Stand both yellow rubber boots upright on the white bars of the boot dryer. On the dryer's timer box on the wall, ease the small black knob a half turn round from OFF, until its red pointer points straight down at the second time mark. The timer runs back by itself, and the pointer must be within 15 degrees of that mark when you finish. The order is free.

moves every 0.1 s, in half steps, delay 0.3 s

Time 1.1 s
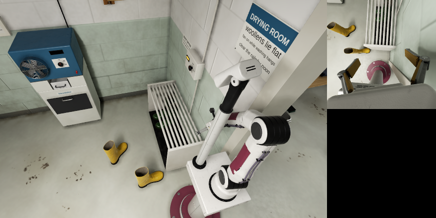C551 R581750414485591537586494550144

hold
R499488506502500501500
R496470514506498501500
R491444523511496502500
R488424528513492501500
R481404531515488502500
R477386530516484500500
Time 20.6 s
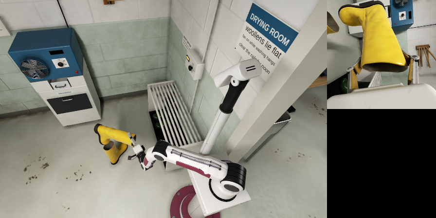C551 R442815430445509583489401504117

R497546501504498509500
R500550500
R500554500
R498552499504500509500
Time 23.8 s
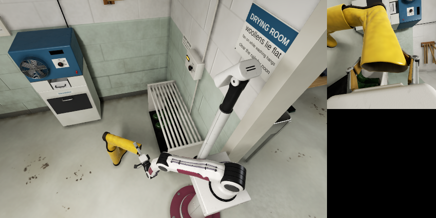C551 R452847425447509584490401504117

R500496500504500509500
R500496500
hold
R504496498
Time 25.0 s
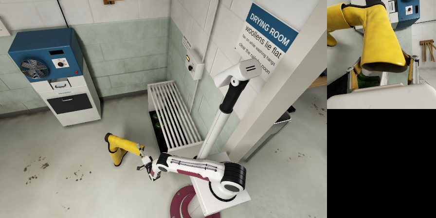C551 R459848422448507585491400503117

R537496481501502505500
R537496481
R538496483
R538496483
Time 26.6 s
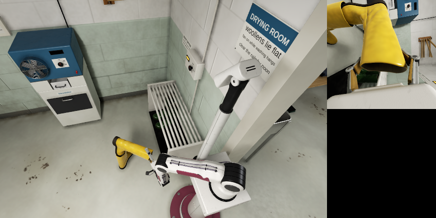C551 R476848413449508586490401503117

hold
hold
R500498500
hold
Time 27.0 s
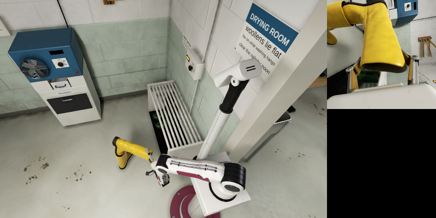C551 R476850413449507586491400503116

hold
R508498495
R518498490
R524498487
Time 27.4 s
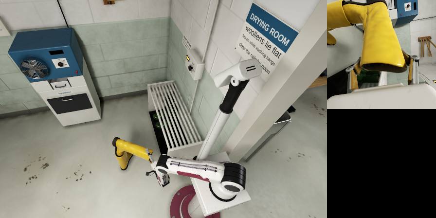C551 R476851413449507586491400503117

R528500484
R531498484
R534498483501500505500
R534498483
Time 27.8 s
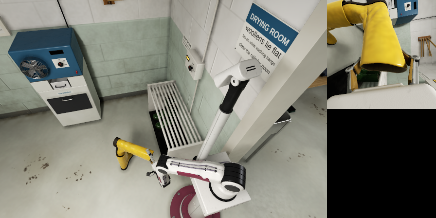C551 R479851412449507586491400503117

R536498482
R536496482501502505500
R537496481
R537496481
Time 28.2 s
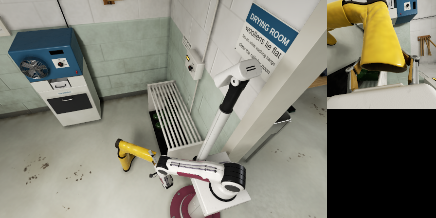C551 R485851409449507586492400503117

R536498480
R535498481
R534498483
R530496485
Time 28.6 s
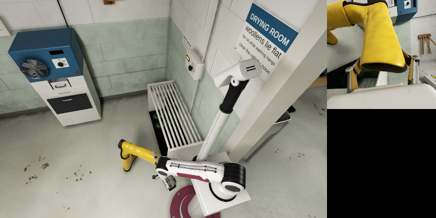C551 R491851406450507586491400503117

R527496486503502507500
R518496490
hold
R503496499
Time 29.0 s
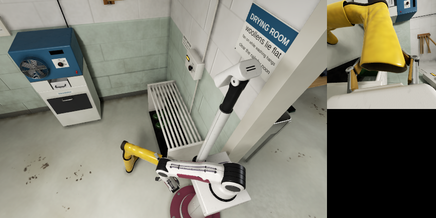C551 R497851403449508586491400504117

hold
hold
hold
R508494495503500507500
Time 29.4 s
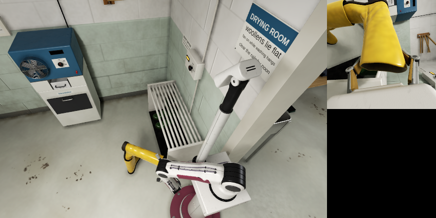C551 R499851402450508586491400504117

R517494491
R526492488501500505500
R530492485
R531490484502500504500
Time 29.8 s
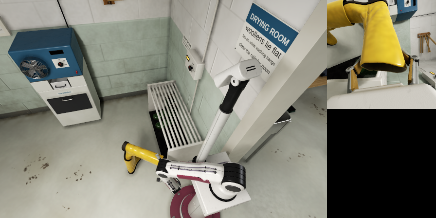C551 R499851401451508587490401504116

R532490482
R534488483502500504500
R535488484501502503490
R535488484500502504490
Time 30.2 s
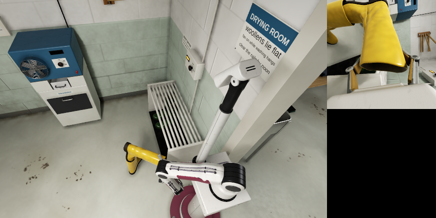C551 R504850399451509586489401504119

R534488483500502504490
R531488484498502503490
R527488486498502503490
R518492490
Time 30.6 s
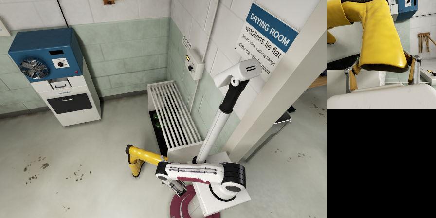C551 R510849396451510586487401504123

hold
hold
hold
R508494495501500505490
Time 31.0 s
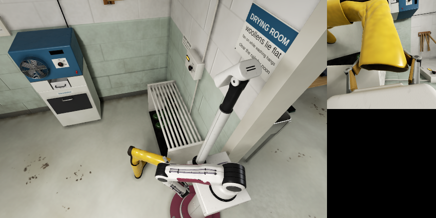C551 R514847394452512587486401505122

R512490491
R520486486500502507500
R520484486
R523482486502502508500
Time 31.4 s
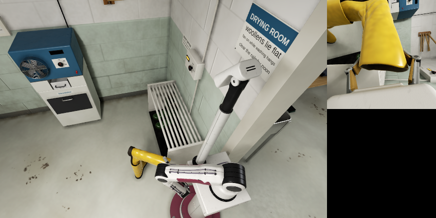C551 R515847393452512587486401506122

R523482486
R521482485504502509500
R520484486
R513488489504502509490
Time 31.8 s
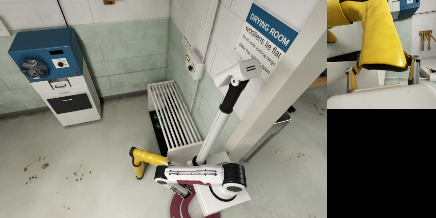C551 R519845391453513587485401507120

R508494495504500509500
hold
hold
R500496500502500508490
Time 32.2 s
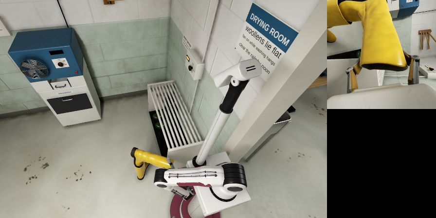C551 R522843389454513588485401507118

hold
hold
hold
R493490503
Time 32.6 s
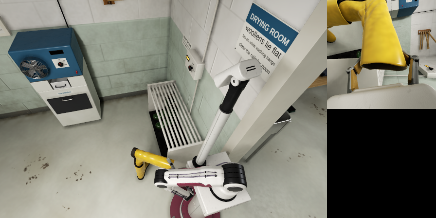C551 R522843389454513588485401507116

R488482504
R485472505
R487466506
R490464505
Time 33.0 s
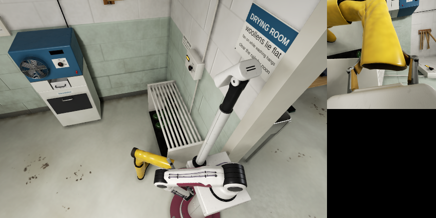C551 R522842389454514588485401507115

R493466503505498515500
R495476501
hold
hold
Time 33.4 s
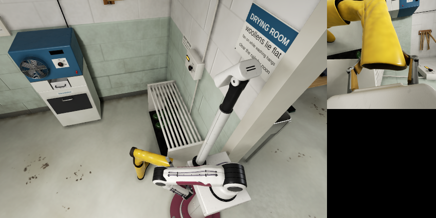C551 R520837390454514588484402508115

R500496500
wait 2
R500478500
R500458500
R501436498
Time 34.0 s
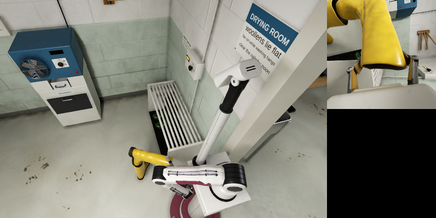C551 R519835390453513587485401507115

R501424498
R503422499
R503428499
R503452499
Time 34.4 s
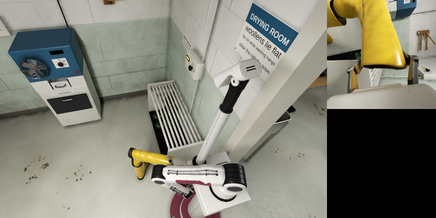C551 R520829390453514587485401507115

R500474500
R499490502503502511500
R499496502
hold
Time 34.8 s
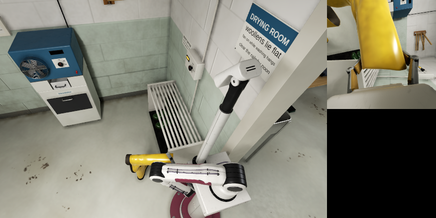C551 R520818389452513587485401506115

hold
R486496496500496507500
R467496492501492503500
R448494485503488499500
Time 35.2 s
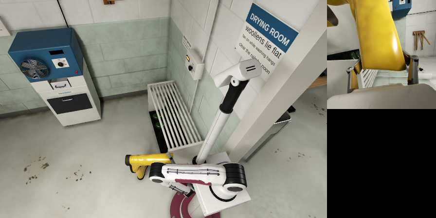C551 R520818389453512588485401505115

R436492482504486498500
R425488478503482495500
R416486473504478493500
R407480465506472490500
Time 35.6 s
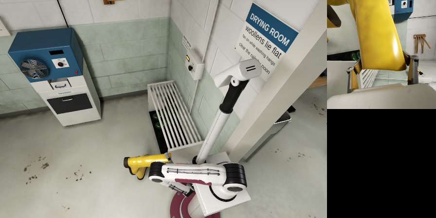C551 R515818388450514585479402504115

R398474460507470488500
R394466455508468486500
R394460450508466486500
R398452448510464487500
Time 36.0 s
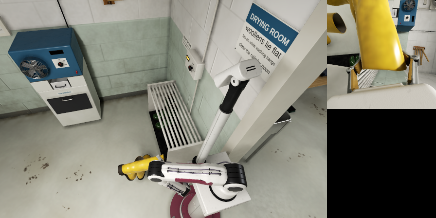C551 R500816383441519578466406497115

R402444446512462488500
R408436444512462488500
R414428441513460489500
R421420441513460489500
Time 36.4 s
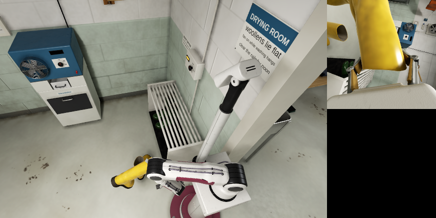C551 R482809374430525567453413483115

R428414440512460491500
R436406440512460491500
R441398439513460494500
R451390438515458495500
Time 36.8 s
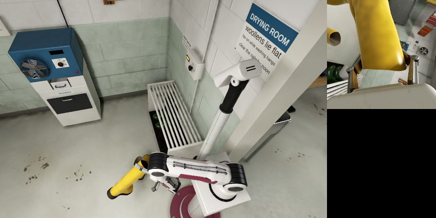C551 R468798364420529552448422464115

R458384437515458495500
R467378438515460495500
R473374440512460496490
R483372443511460497500
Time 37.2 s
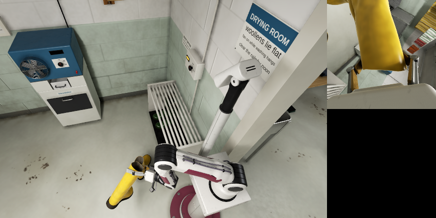C551 R458781354412533535453432444115

R490370447511462497500
R498370450513464498500
R502368450514464499500
R505366454514464499500
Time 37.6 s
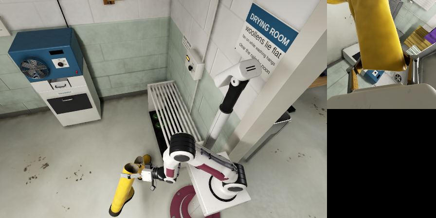C551 R454760343408536516464441428115

R510364457514466499500
R512364461514468499500
R516366463513470501500
R516376470515472502500
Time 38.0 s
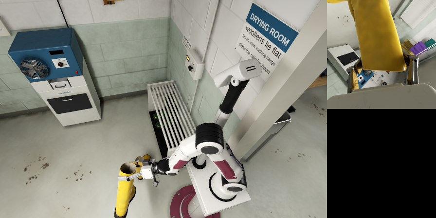C551 R454738335408538500479451416114

R517386475515476502500
R514400480515478502500
R515408483513482501500
R513410487512482503500
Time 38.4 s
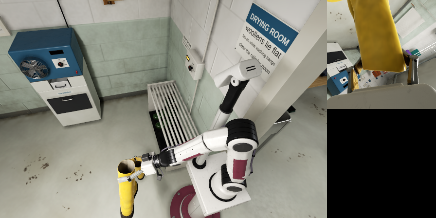C551 R456716329409540488495459409114

R514410488512484503500
R514410488512484503500
R516408489515484502500
R515406490517484503500
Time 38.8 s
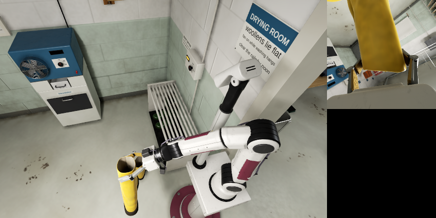C551 R459700326411541481505468405114

R516402493517484503500
R516402493517486503500
R516404496516488505500
R516412496516488505500
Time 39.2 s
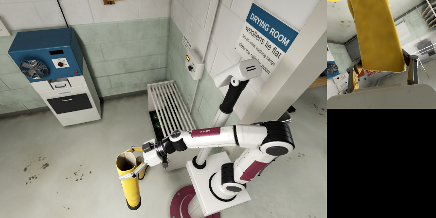C551 R461685324413542476515477404114

R515422498515490507500
R511440497511492504500
hold
R503482499
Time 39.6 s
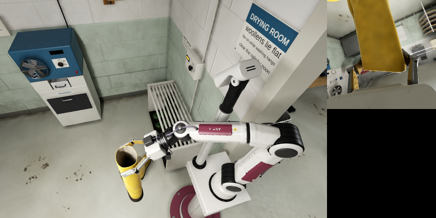C551 R464669323414543474523486404114

hold
hold
hold
R503482495501500498500
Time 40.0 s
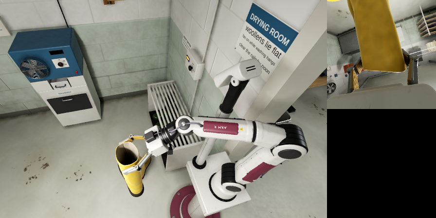C551 R465663322414543473525490404114

R504464489502500501500
R509444482
R511430478
R516416474502498504500
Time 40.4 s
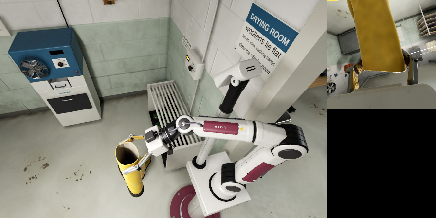C551 R465662322414544473525490404114

R518402474503498507500
R522388471504498509500
R526376469503498511500
R530366469502498513500
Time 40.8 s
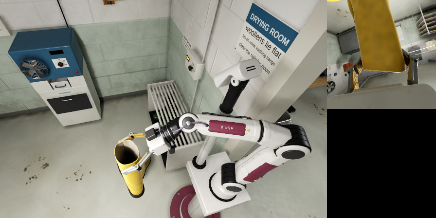C551 R467650318414543473526490404114

R532362470502498513500
R533362476503500514500
R536360480502500515500
R540358484502500515500
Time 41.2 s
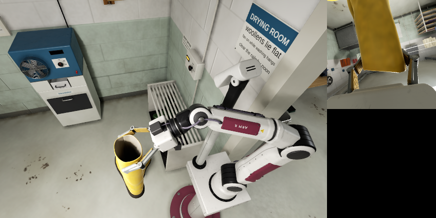C551 R472630313412539472527492404114

R541358490501502517500
R543358498501504517500
R547360507500504519500
R550364518500506519500
